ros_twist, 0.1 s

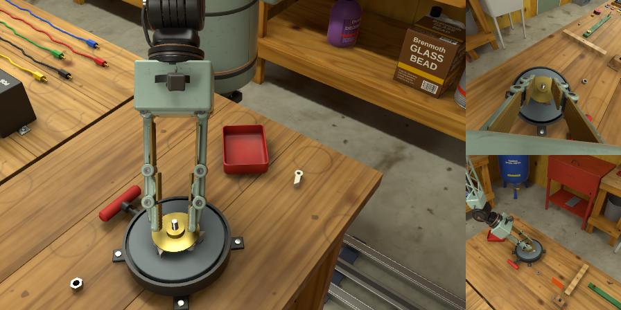R 677 504 90, 56 43 -70, 61 -79 0, 44. Camera 963 853 660, -55 -45 -70, -62 78 -1

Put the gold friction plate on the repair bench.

twist: {linear: {x: 0.003, y: -0.002, z: -0.006}, angular: {x: -0.04, y: 0.03, z: 0.02}}
gripper: {position: 0.006}
